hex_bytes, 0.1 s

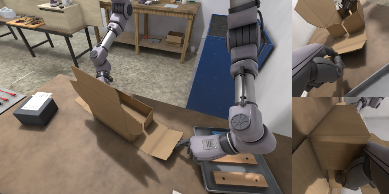R -215 528 491, -39 61 -69, 76 -21 -62, 0, tips 12 42 123, 21 54 125, 5 55 125, -12 43 56, -28 40 51. L 181 531 255, -9 99 7, 98 10 -15, 0, tips 32 -78 95, 26 -107 122, 5 -40 64, -11 -38 59, -27 -36 54. Base. Camera 561, 1 69 73, 100 -1 0

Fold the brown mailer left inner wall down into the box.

800800800800800800FFF80080080080080080080080080080080080080080080082A7A67BF800800800FFF80080080080D7EC7F6800800800800800800800800800800800800
